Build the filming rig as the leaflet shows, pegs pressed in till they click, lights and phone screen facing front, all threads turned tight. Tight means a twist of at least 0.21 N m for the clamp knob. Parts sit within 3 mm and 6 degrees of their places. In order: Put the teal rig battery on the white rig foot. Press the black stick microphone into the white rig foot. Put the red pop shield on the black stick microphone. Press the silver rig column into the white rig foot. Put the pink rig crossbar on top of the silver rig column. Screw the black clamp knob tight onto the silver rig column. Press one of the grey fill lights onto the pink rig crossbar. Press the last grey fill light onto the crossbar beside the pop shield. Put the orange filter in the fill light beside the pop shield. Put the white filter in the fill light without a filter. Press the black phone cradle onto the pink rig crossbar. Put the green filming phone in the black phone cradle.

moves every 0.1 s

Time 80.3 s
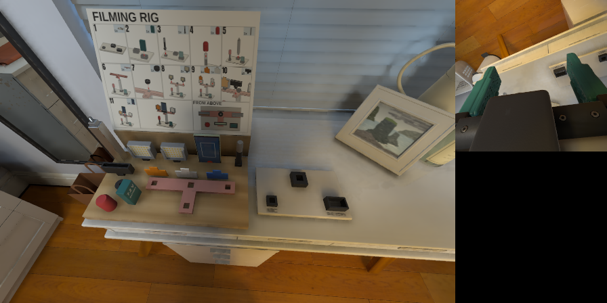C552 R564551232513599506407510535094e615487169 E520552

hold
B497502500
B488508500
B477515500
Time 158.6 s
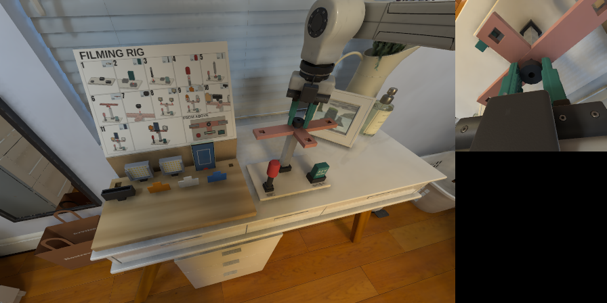C544 R550572352500600500411500546030e588510279 E504544

R500502501500557499500
R500502501500557499500
R500502501500557499500
R501502501500557499500
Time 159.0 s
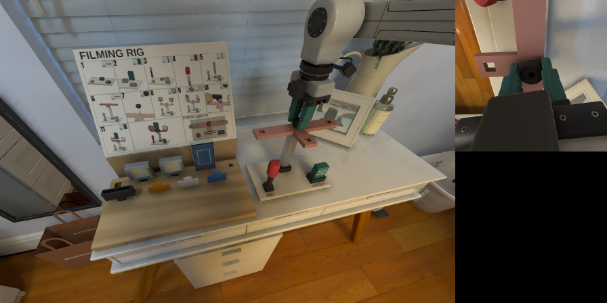C544 R550572352500600500473500596030e587508278 E504544

R501502501500557499500
R501502500500557499500
R501502500500557499500
R501502500500553499500
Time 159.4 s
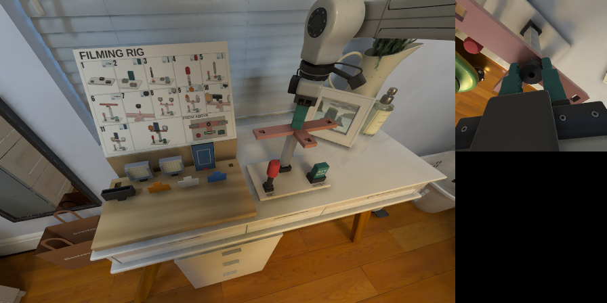C544 R550572352500600500543500590030e586505278 E504544

R501502500500534499500
hold
hold
R501502500500501499500
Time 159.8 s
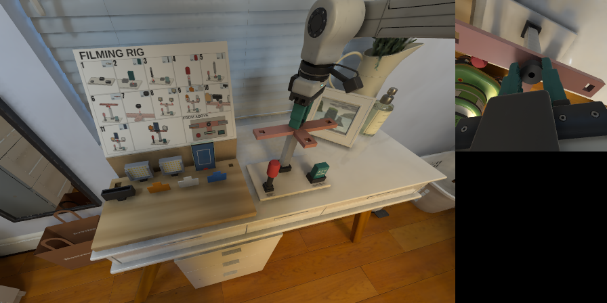C544 R550572352500600500567500574030e586504278 E504544

hold
hold
R500500500500500500500
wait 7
R500500500500500500510
hold
hold
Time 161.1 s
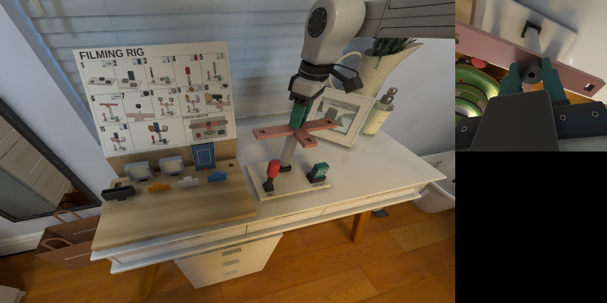C544 R550572352499600500568500573032e586504278 E504544

hold
hold
R500500500500486499500
R500501499500464499500
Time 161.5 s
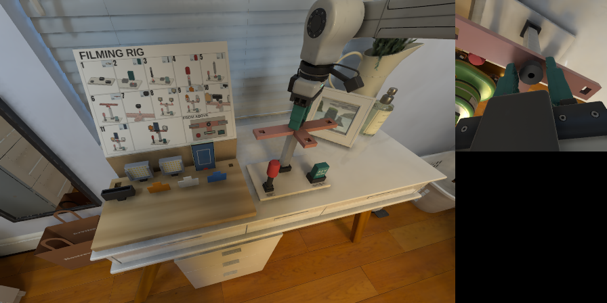C544 R550572352500600500557500582040e586505278 E504544

R500501499500450500500
R501500500500446500500
R500499500500445500500
R500500500500444500500
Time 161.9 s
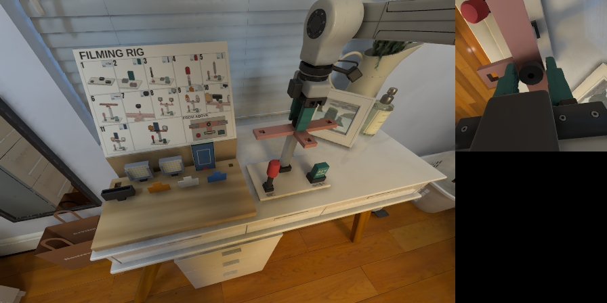C544 R550572352500600500492500600040e587507278 E504544

R500500500499444500500
R500500500500445500500
R500499499500445500500
R501499499500445500500
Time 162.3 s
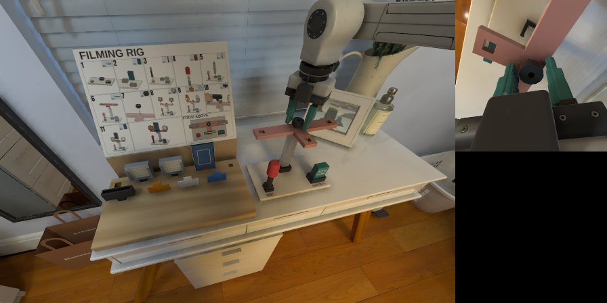C544 R550572352500600500416500555040e588509279 E504544

R500499500500445500500
R500500500500445500500
R499500500500445500500
R499500500500444500500
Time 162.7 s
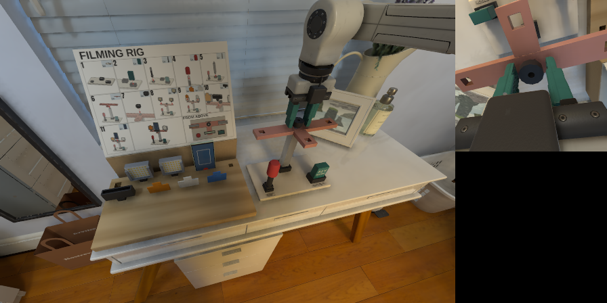C544 R550572352500600500401500488040e588511279 E504544

R500499500499444500500
R500499500499445500500
R500499500500445500500
R500500499500445500500
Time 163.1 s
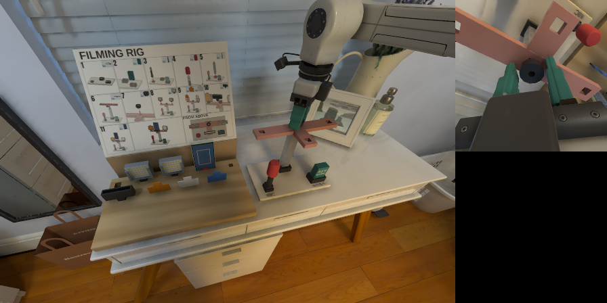C544 R550572352501600500449500414040e588513279 E504544

R500500499500445500500
R500499500499445500500
R500499500499444500500
R499499500500444501500
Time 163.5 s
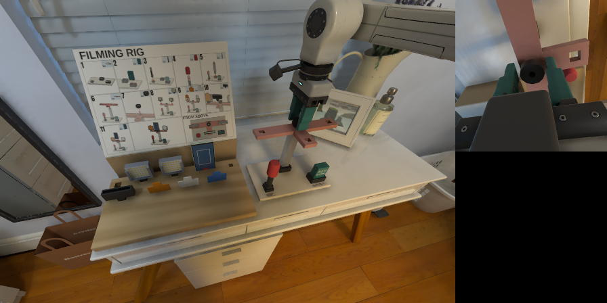C544 R550572352501600500517500401040e589515279 E504544

R500500500500445501500
R501500500500445500500
R500499500500445500500
R500499499500445500500
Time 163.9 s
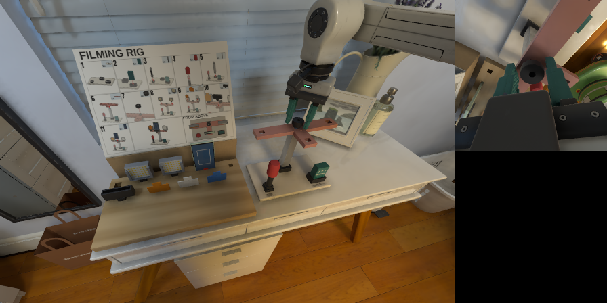C544 R550572352500600500588500452040e589516279 E504544

R500500500500459500500
R500500500500480500500
hold
R500499500500500500478
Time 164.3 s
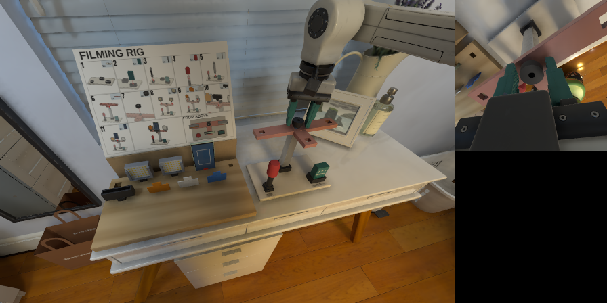C544 R550572352500600500598500478040e589517279 E504544

hold
hold
hold
hold
hold
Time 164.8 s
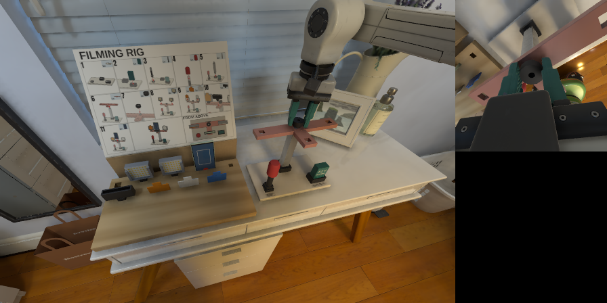C544 R550572352500600500598500478030e589517279 E504544

hold
hold
R500500499500522500500
R500500499500544500500
R499500500500554500500
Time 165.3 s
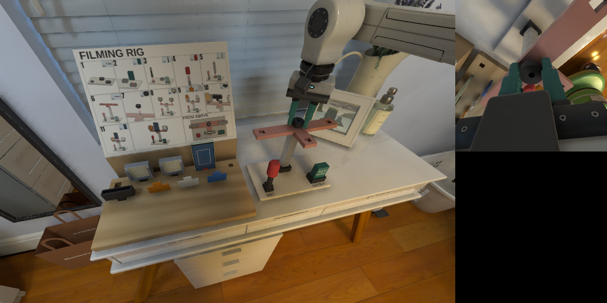C544 R550572352500600500591500458030e589516279 E504544

R499500500500555500500
R499500500500556500500
R499500500500556500500
R499500500500555500500
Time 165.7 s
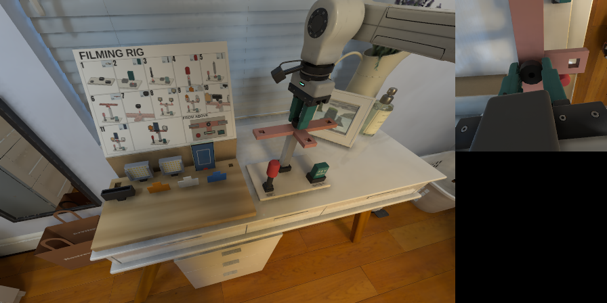C544 R550572352500600500533500405030e589515279 E504544

R499500500500555500500
R499500500500555500500
R499500500500555500500
R499500501500555500500
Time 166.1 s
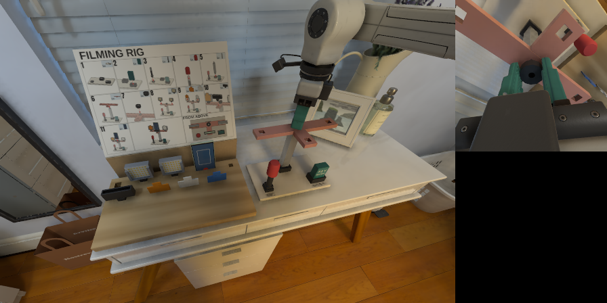C544 R550572352500600500446500416030e589514279 E504544

R499500501500556500500
R499500501500556500500e497492500
R499500501500555499500
R499500501500555499500
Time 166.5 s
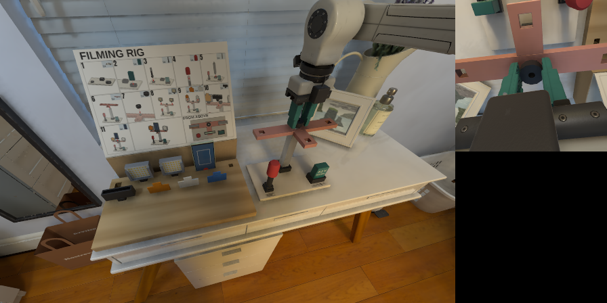C544 R550572352500600500402500481030e588511279 E504544

R499500501501555499500
R500500501501555499500
R500500501500555499500
R500500501500556499500
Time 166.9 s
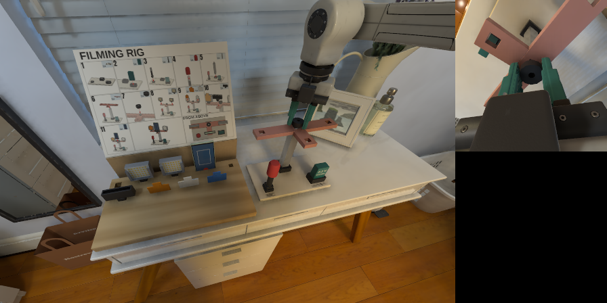C544 R550572352500600500418500557030e588510279 E504544

R500500501500556499500
R500500501500555499500
R501500501500555499500
R501500501500556499500
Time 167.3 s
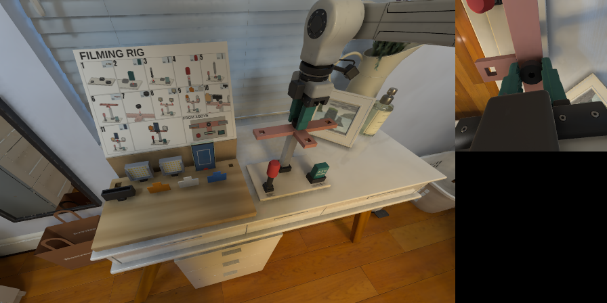C544 R550572352500600500484500599030e587508278 E504544

R501500500500556499500
R501500500500555499500
R501500500500551499500
R501500500500533499500
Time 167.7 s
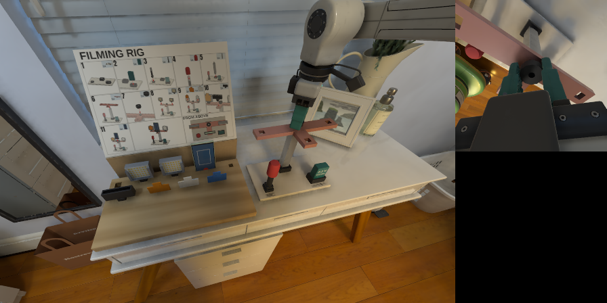C544 R550572352500600500559500581030e586505278 E504544

R501500500500513499500
hold
hold
R500500500500500499510
hold
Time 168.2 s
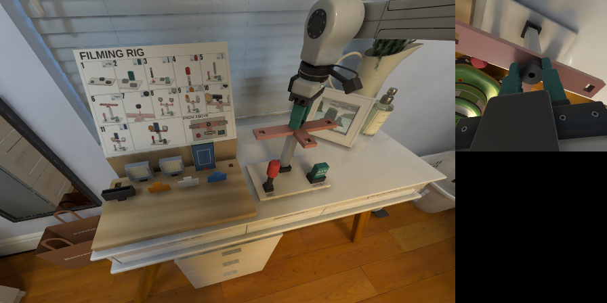C544 R550572352500600500568500574030e586505278 E504544

hold
hold
R500499499500496500500
R500499499500478500500
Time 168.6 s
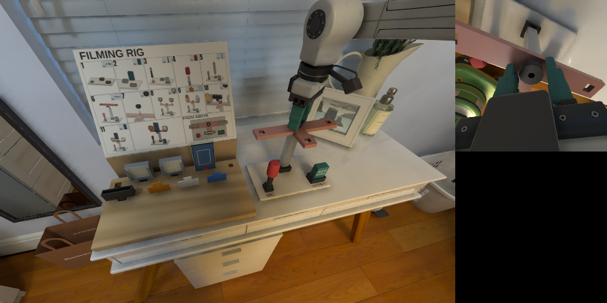C544 R550573352500600500567500574040e586505278 E504544

R500499500500458500500
R500500500500447500500
R500500500500445500500
R500500500500444500500
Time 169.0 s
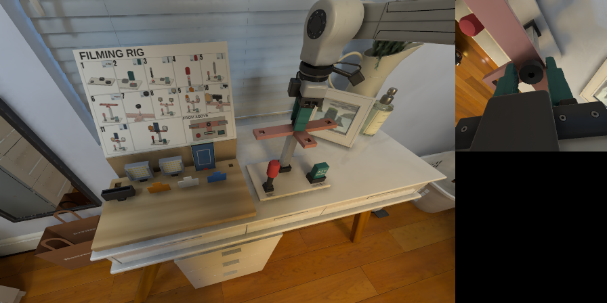C544 R550573352500600500503500600040e587507278 E504544

R500499500500444500500
R501499500500445500500
R500500500500445500500
R500500500500445500500
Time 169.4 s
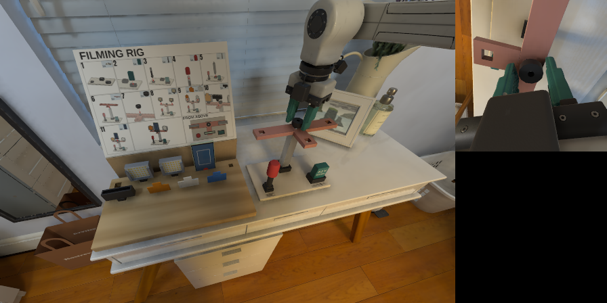C544 R550573352500600500430500571040e588510279 E504544

R500500499500445500500
R500499500500445500500
R499500500500444500500
R499500500500444500500
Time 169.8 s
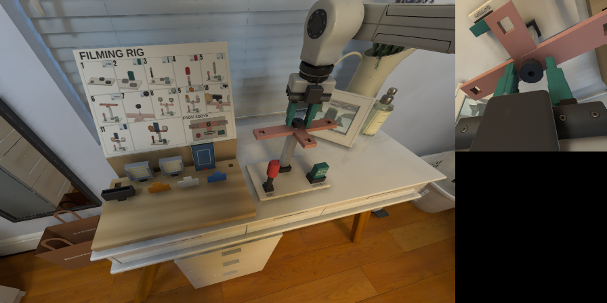C544 R550573352500600500400500499040e588512279 E504544

R500499499500445500500
R500499500500445500500
R500500500500445500500
R500500500499445500500
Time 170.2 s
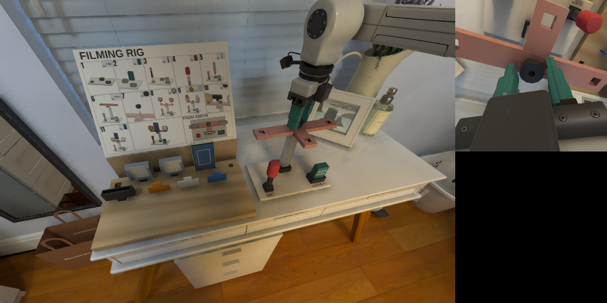C544 R550573352500600500431500427040e589513279 E504544

R500499499499445500500
R500499500500445500500
R500500500500445500500
R500500500500444500500
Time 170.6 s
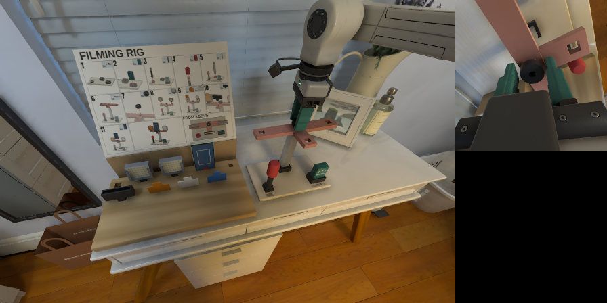C544 R550572352500600500495500400040e589515279 E504544

R500500500500444500500
R500500499500445500500
R500499499499445500500
R500499500499445500500
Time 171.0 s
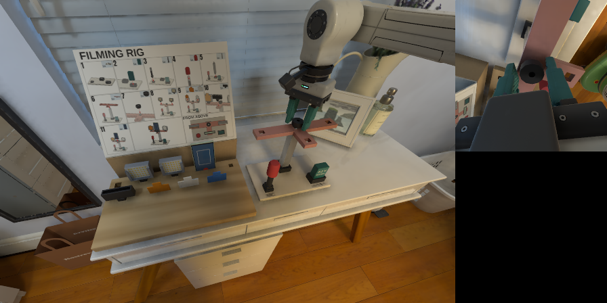C544 R550573352500600500569500427040e589516279 E504544

R500500500500448500500
R500500500500467500500
R500499500500487500500
hold
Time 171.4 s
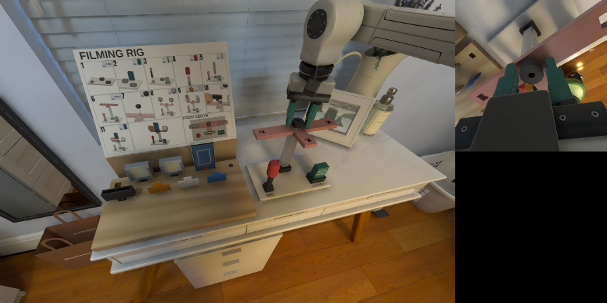C544 R550573352500600500598500479040e589517279 E504544

R500500500500500500478
R500500500500501500500
hold
hold
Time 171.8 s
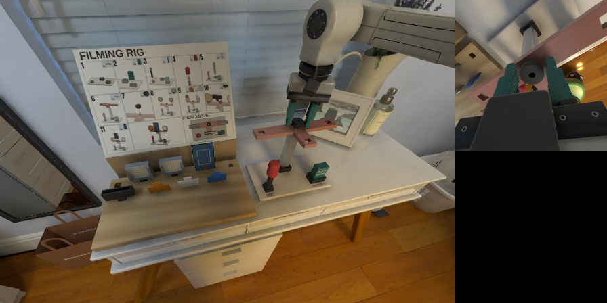C544 R550573352500600500598500478040e589517280 E504544

hold
hold
hold
hold
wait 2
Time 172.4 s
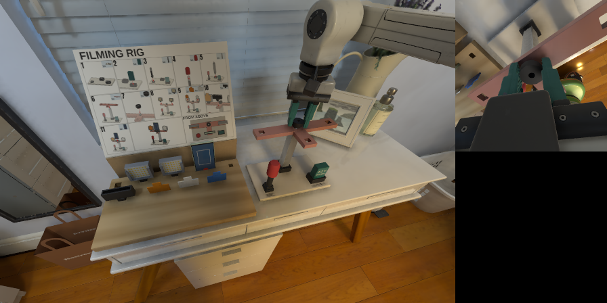C544 R550573352500600500598500478030e589517280 E504544

R500499499500522500500
R500499499500545500500
R499499500500555500500
R499499500500555500500
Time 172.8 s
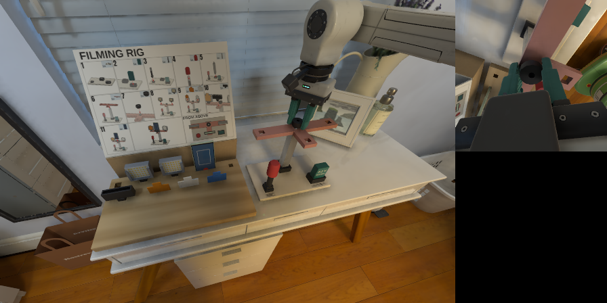C544 R550573352500600500574499433030e589516279 E504544

R499499500501555500500
R499499500501555500500
R499499500500555500500
R499499500500555500500
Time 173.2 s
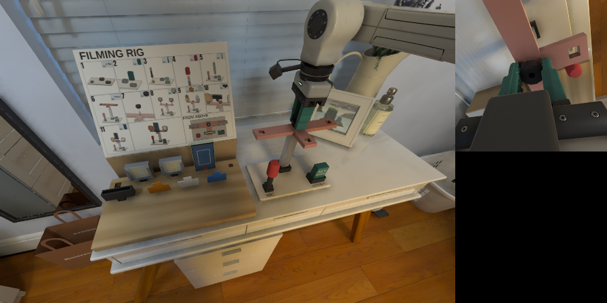C544 R550573352500600499494499400030e589515279 E504544

R499499500501555499500
R499499500501556499500
R499499501501556500500
R499499501501555500500
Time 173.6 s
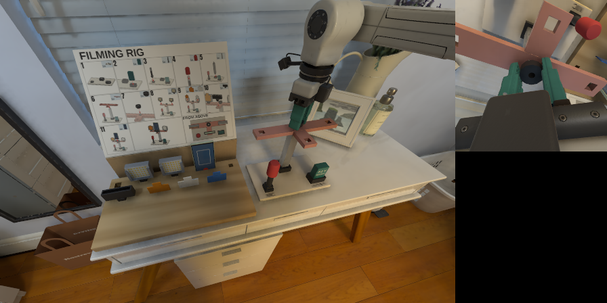C544 R550573352500600499423500436030e589514279 E504544

R499499501501555499500e497493500
R499499501501555499500
R499499501501555499500
R500499501501556499500
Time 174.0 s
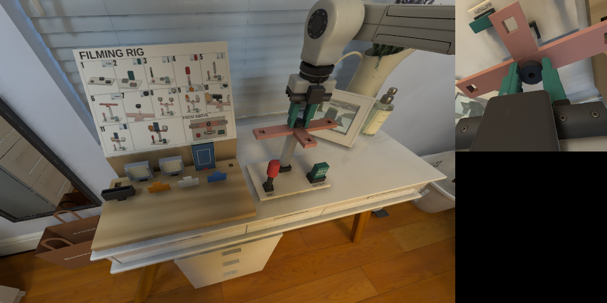C544 R550572352500600500400500500030e589512279 E504544

R500499501501556499500
R500499501500555499500
R500499501500555499500
R500499501500555499500
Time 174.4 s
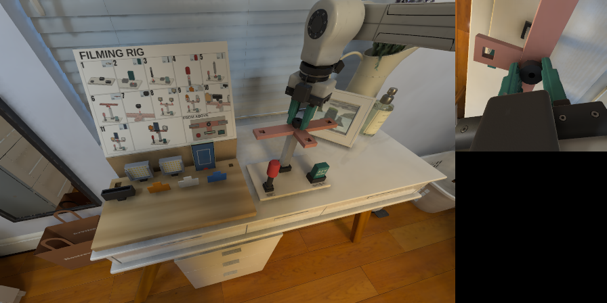C544 R550573352499600500431500572030e588510278 E504544

R500499501500556499500
R501499501500556499500
R501499501500555499500
R501499500500555499500
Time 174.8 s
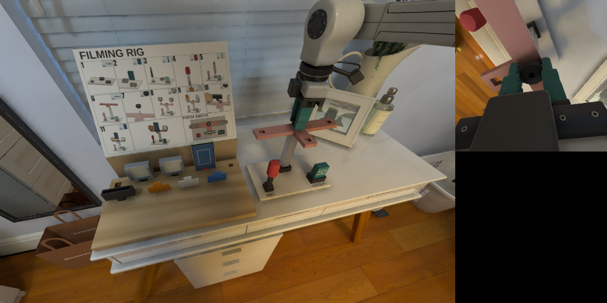C544 R550573352500600500514500599030e588508278 E504544

R501499500499556499500
R501499500499552499500
R501499500500533499500
R500499500500513500500
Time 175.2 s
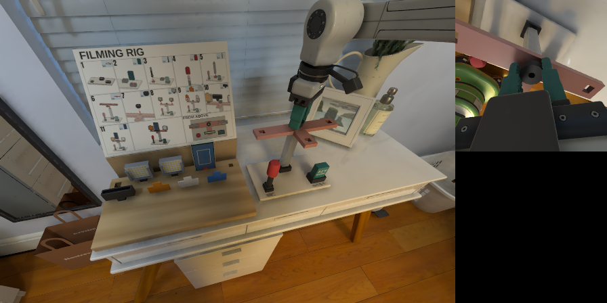C544 R550573352500600500567500574030e587506278 E504544

hold
hold
R500499500500500500510
hold
hold
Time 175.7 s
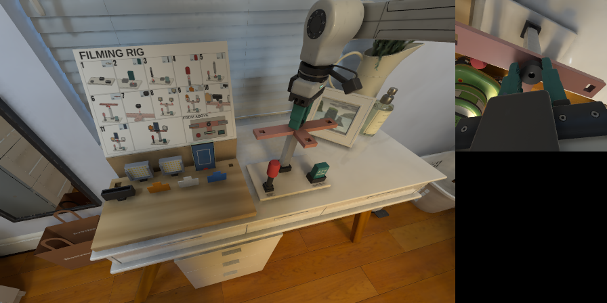C544 R550573352500600500568500573034e586506278 E504544

hold
R500500499500496500500
R500500499500477500500
R500500500500457500500
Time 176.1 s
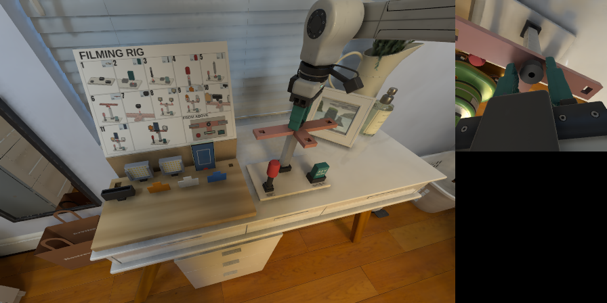C544 R550572352500600500558500582040e587506278 E504544

R501500500499447500500
R501499500500445500500
R500500499500445500500
R500500499500445500500
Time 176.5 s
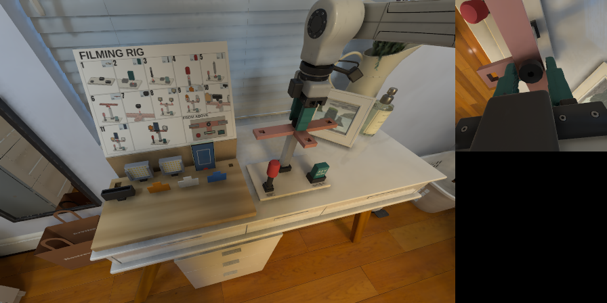C544 R550572352500600500483500599040e588509278 E504544

R500500500500445500500
R500499500500444500500
R499499500500444500500
R500500500500445500500
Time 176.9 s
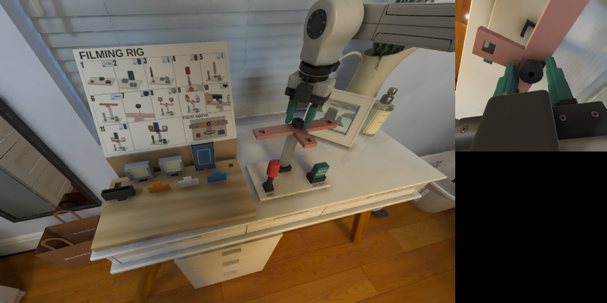C544 R550572352500600500417500556040e588511279 E504544

R500500500500445500500
R500500500500445500500
R500499500500445500500
R500499500500445500500
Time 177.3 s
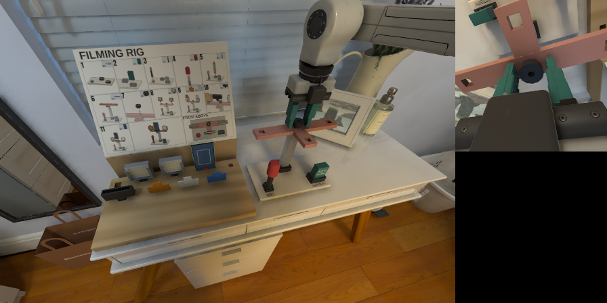C544 R550573352500600500402500479040e588513279 E504544

R500499499500444500500
R500500499499444500500
R500500500499445500500
R499500500500445500500
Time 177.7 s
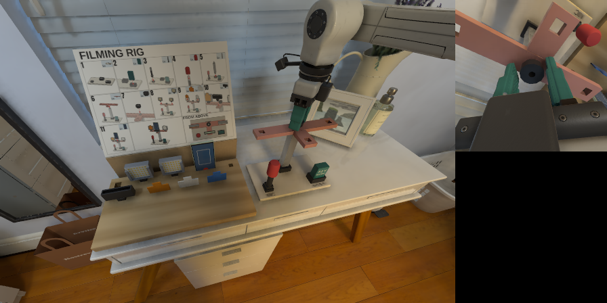C544 R550573352500600500448500415040e589514279 E504544

R500499500500445500500
R500499500500445500500
R500500500500445500500
R500500499499445500500
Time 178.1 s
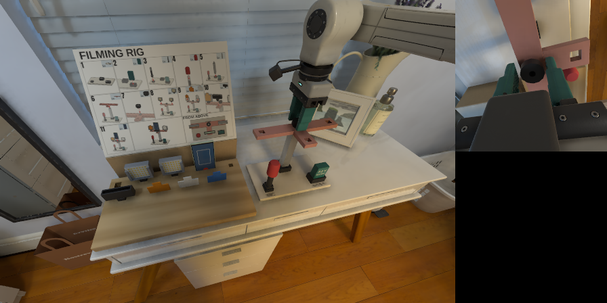C544 R550573352501600500525500403040e589515279 E504544

R500500499499444500500
R499499500500444500500
R500499500500445500500
R500499500499449500500
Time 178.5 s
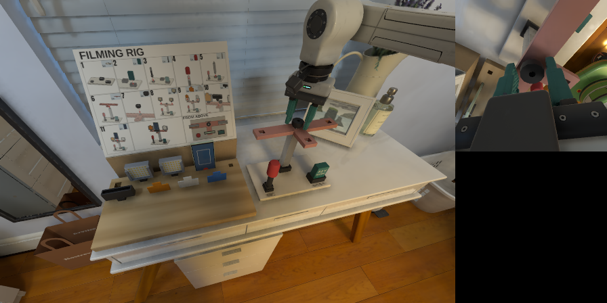C544 R550572352501600500587500451040e589517279 E504544

R500500500499467500500
R500500500500487500500
hold
R500500500500500500478
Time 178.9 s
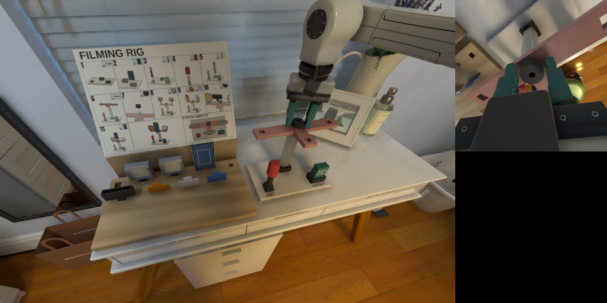C544 R550573352501600500598499479040e589517280 E504544

hold
hold
hold
hold
hold
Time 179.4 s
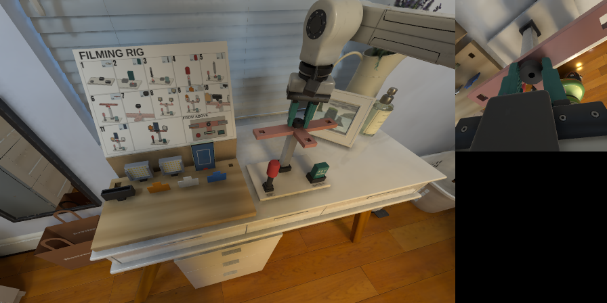C544 R550573352501600500598499479030e589517280 E504544

hold
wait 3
R500499500500523500500
R500499500500545500500
R500499500501555500500
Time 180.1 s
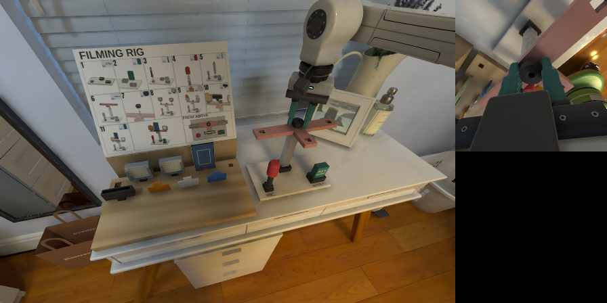C544 R550573352501600499586499449030e589517280 E504544

R499499500501555500500
R499499500501555500500
R499499500501555500500
R499499500501555500500e499493500
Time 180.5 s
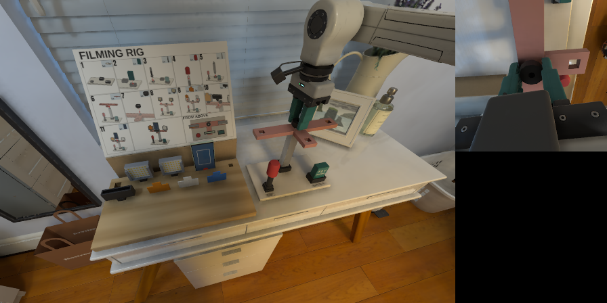C544 R550573352500600499524499403030e589516279 E504544

R499499500501555499500
R499499500501556499500
R499499501501556500500
R499499501501555500500
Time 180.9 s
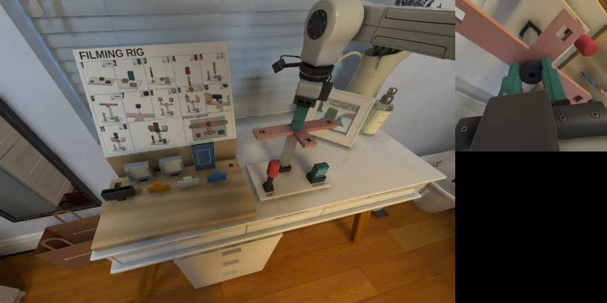C544 R550573352500600499446499416030e589514279 E504544

R499499501501555499500
R499499501501555499500
R499499501501555499500
R500499501501555499500
